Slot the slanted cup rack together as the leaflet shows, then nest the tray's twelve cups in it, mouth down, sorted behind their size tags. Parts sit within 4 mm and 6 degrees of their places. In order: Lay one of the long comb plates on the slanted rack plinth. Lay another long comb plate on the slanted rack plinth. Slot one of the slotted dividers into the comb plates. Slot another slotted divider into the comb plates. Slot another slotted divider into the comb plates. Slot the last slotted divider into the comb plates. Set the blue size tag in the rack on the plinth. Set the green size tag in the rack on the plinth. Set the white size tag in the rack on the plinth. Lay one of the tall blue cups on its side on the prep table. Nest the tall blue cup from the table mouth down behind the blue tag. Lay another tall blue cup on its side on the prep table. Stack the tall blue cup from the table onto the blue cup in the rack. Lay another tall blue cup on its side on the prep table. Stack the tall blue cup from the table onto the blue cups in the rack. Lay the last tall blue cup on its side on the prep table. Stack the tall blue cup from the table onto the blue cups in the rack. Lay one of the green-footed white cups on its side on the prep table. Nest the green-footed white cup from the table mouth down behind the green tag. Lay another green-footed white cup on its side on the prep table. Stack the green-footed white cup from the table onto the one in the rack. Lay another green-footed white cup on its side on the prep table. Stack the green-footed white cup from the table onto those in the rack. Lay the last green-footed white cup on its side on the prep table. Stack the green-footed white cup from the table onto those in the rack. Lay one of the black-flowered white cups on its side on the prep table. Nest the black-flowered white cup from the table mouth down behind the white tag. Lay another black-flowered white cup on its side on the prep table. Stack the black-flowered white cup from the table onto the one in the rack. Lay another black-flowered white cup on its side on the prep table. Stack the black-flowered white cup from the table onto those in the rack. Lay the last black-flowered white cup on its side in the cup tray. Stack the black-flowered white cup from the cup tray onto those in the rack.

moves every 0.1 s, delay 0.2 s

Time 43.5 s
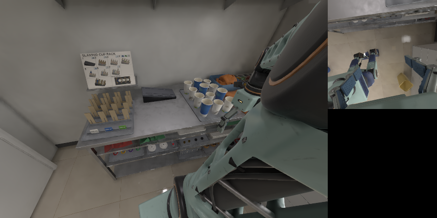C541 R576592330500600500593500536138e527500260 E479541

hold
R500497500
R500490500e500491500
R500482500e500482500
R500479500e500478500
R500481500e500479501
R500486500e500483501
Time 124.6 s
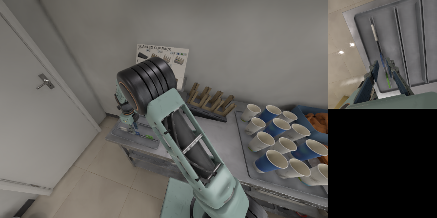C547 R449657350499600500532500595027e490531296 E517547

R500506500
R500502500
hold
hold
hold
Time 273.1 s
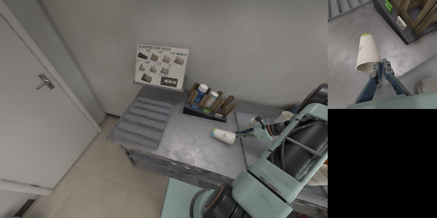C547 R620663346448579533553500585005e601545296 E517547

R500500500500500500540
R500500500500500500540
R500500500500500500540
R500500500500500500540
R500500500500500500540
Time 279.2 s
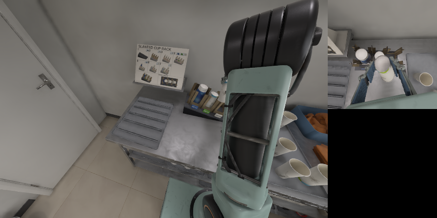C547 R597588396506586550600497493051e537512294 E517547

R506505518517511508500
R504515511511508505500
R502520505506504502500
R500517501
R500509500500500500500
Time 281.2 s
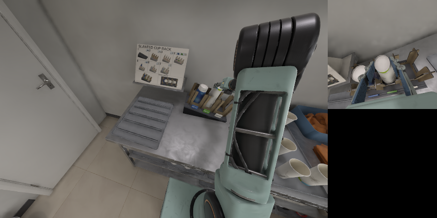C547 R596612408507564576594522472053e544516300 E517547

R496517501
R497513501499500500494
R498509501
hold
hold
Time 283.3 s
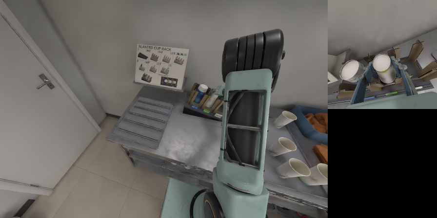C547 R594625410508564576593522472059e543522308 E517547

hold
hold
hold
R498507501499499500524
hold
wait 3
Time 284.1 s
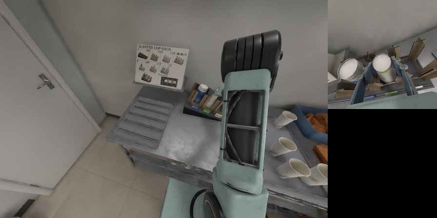C547 R593627409507565576594522472066e543523308 E517547

hold
R501496500
R502489499
R505479498501501500500
R507470497
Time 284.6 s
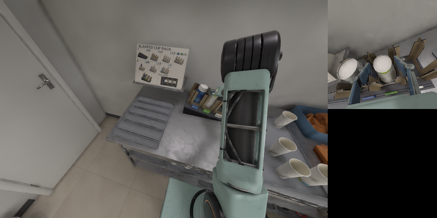C547 R593626409507565576594522472082e543522308 E517547

R511468493498499499500
R515475487495497498500
R521486479492495497500
R527496470488492496500
R533502462484491495500
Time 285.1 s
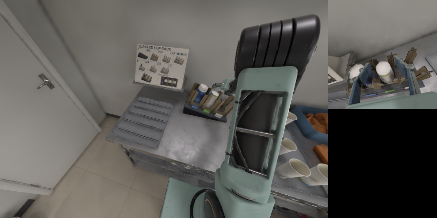C547 R598612406508567574594519473082e545516300 E517547

R538506456482490494500e506505507
R538507454481489494500
R539506454480489493500
R541506452480489493500
R540506453480488493500
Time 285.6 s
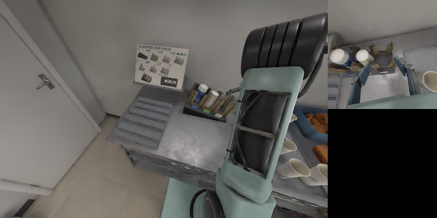C547 R616613386504584554599504487082e549516300 E517547

R540506453480488493500e515515513
R540505453480489493500e514516514
R540505453480489493500e515516513
R540505453481488493500e516516511
R540505453480488493500
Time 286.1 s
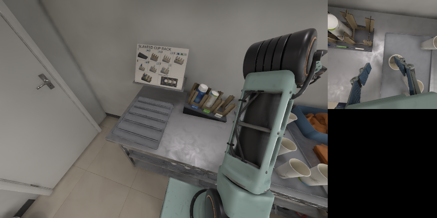C547 R638615360508597522599490509082e557523306 E517547

R540505453480489493500
R540505454481489493500
R540505454481489493500
R540504454481489492500e510518511
R540504453480488492500e509519512
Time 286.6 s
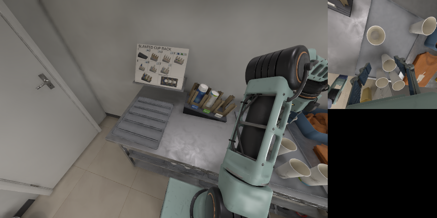C547 R660618335519598489593486535082e566531311 E517547

R540504454480488493500e510519510
R540504454481489493500e510519509
R540504455481489492500e509520509
R537503457482489492500e508520508
R531502465485491494500e507518507
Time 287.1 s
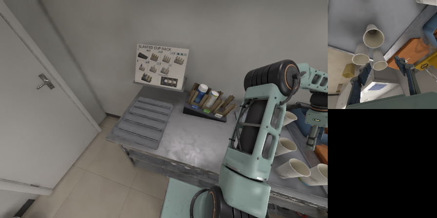C547 R682620310536585462581491558082e573541315 E517547

R522502475489493496500
R513501486494496497500
R505501494
hold
R500501501500500499500
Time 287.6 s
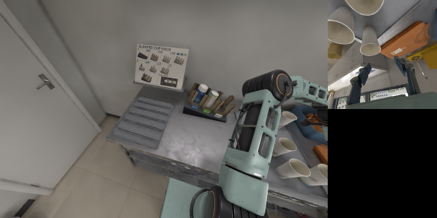C547 R696621293550571449571500570082e577549318 E517547

hold
R499500500
hold
hold
R501504500500500500460
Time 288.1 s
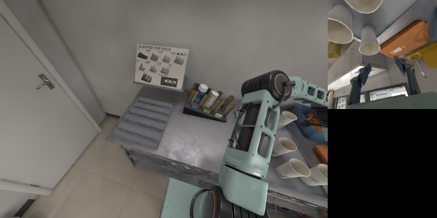C547 R696622293551570449571499570082e577549318 E517547

R501510499500500500460
R502517498500500500460
R502523497500500500460
R503526497500500500469
R503526497
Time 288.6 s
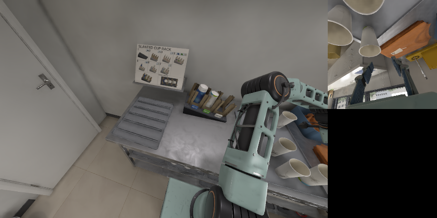C547 R697625292551570449571499570058e578551319 E517547

R504523497
R503521496
R503516498
R502510499
hold
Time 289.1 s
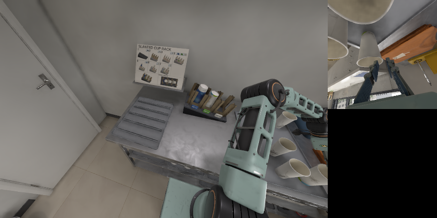C547 R699639290551570449571499570027e581558320 E517547

R500501499
Re498503502
hold
hold
R500500500500500500473
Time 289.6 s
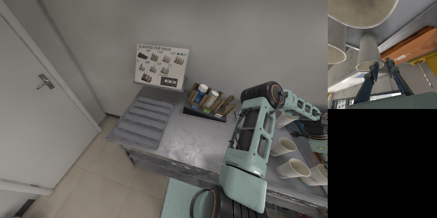C547 R699641290551570449571499570027e582560320 E517547

hold
hold
hold
hold
hold
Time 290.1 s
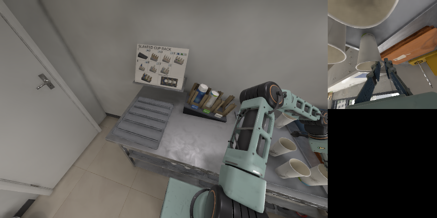C547 R699641290551570449571499570010e582560321 E517547

R500498500
R500491501
R499480501
R497463502501500501500
R494449503502500503500
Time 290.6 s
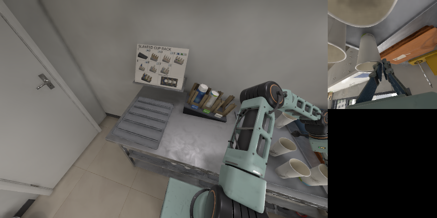C547 R699640290551570449571499570005e582559320 E517547

R492441505503499504500
R488443508503499505500e490465484
R479453515506499509500e490466482
R469467523510498513500e492466478
R459486529514497518500e494469476
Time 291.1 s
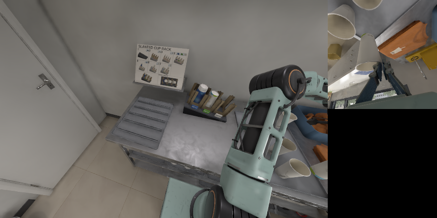C547 R695614293548574453570500571005e577541314 E517547

R451500534516497521500e497474477
R450514536517497522500e501482480
R452525536517497522500e505489485
R455534534516497521500
R457539532515497519500
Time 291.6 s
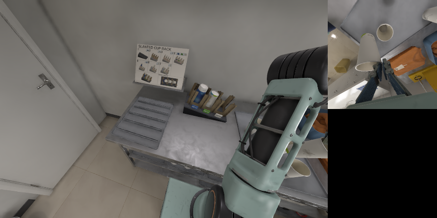C547 R673607308523594476565503576005e574526302 E517547

R457542531515497519500
R457541531515497518500
R457542531515497518500e516510499
R457542531515497519500e518515502
R457542531515497519500
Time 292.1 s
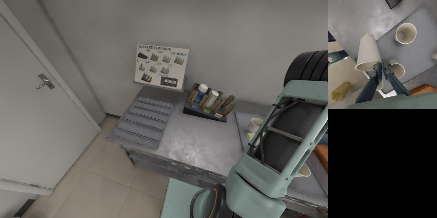C547 R650627325489599503559504580005e579525298 E517547

R458541529514497518500
R461540527513497516500
R465540524512498515500
R476538517509499511500
R486533510505500506500e514525507
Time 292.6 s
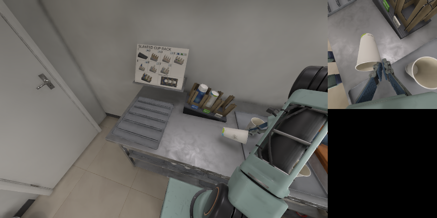C547 R627648341457587525553502585005e590535300 E517547

R494523504502500502500
R498514501
hold
R500502500
hold
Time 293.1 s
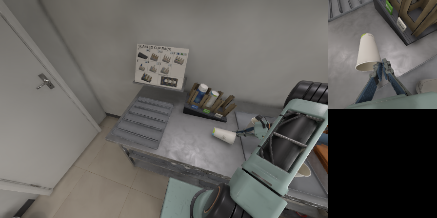C547 R620662346448579532552500586005e597546302 E517547

hold
R500500500500500500540
R500500499500500500540
R500500500500500500540
R500500500500500500540
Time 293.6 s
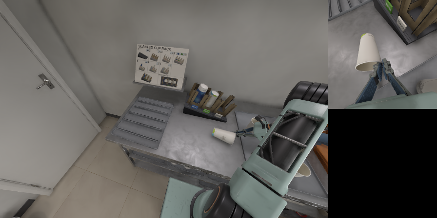C547 R620663346448579532552500585006e597546302 E517547

R500500500500500500540
R500500500500500500540
R500500500500500500533
hold
hold
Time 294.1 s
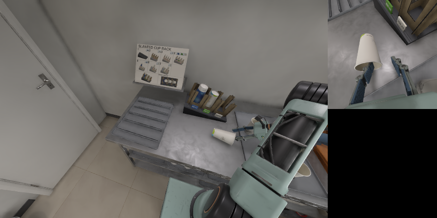C547 R620663346448579532552500585070e597546302 E517547

hold
R501500499
R506497497498500496500
R510493494495500492500
R511485489491500485500
R510476484487500480500
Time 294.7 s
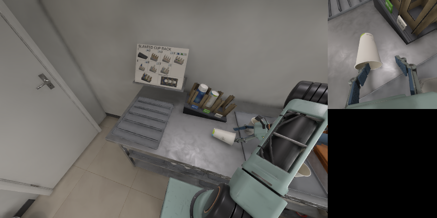C547 R621662345450581531552500585088e596545302 E517547

R498467485486500477500
R483466489486500477500e428456503
R467476497486500478500
R459491506486500479500
R458504514485500478500
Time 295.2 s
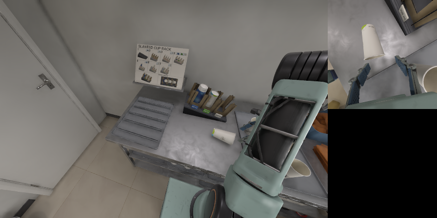C547 R621649339482598512552499585088e571526303 E517547

R460512518484500477500e419520529
R462516521484500476500e413538533
R464517523483499474500e411554531
R467519521484499474500e417567525
R472521518485500475500e430574518
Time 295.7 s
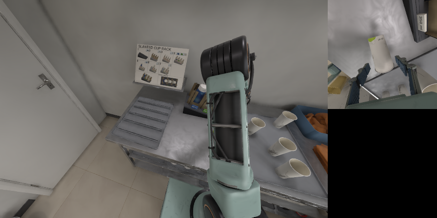C547 R600651345522596486552500585088e530529313 E517547

R480525512487500478500e449574512
R487527507489500482500
R493522504492500487500
R496514502495499492500
R499507500498499496500
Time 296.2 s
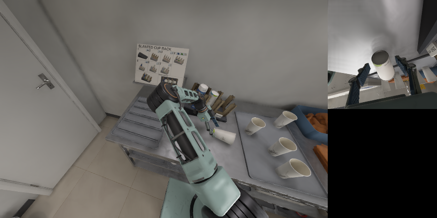C547 R587663353559572464552500585088e497565322 E517547

hold
R500500500
hold
R500500500500500500462
R500500500
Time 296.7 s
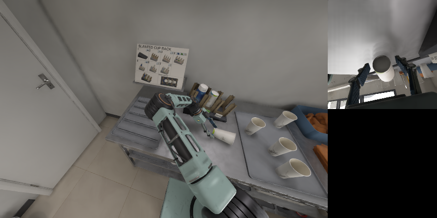C547 R586667354565565461552499586088e494574323 E517547

hold
hold
hold
hold
R500499500
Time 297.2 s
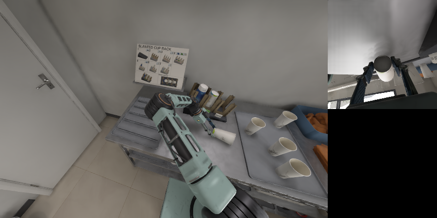C547 R586667354565565461552499586060e494574323 E517547

R501491502501501501500
R501481505504503503500
R503467511510507506500
R505456517516512508500e519454496
R507449523521515510500e525449494
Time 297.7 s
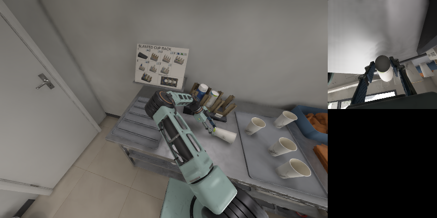C547 R586663355563567462553498585052e496570323 E517547

R507447527524517512500e530447490
R508447527525517512500e533450487
R508447528525518512500e532455485
R507446528525518513500e531459483
R508446528525517513500e529464481
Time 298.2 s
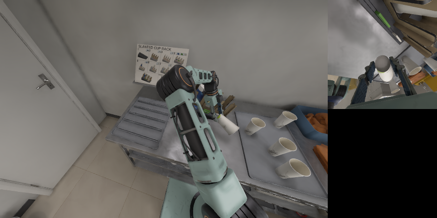C547 R589636367540589479576482563051e509543318 E517547

R508447528525517512500
R508446529525518512500
R508448528525517512500
R508451528525517512500e517478480
R508458529525517512500e513483483
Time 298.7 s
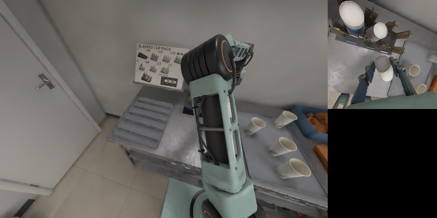C547 R593607383515598514595481524051e525524308 E517547

R508468529525517512500e511486484
R509478529526517512500e510487485
R508486527525516512500e509489487
R507496524522515511500e508492491
R506506519518512509500e507496495
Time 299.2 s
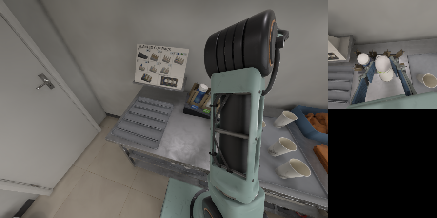C547 R598586399505584554599502488051e532515299 E517547

R504512511511508505500
R501515505505504502500
R499511502
hold
hold
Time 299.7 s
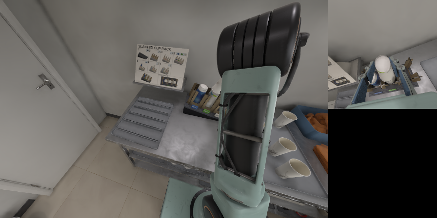C547 R601588407507567574594521472051e536514297 E517547

R500500500
R500501500
R499502500500500499500
R498506499500500498500
R496514499500500497500
R495523500
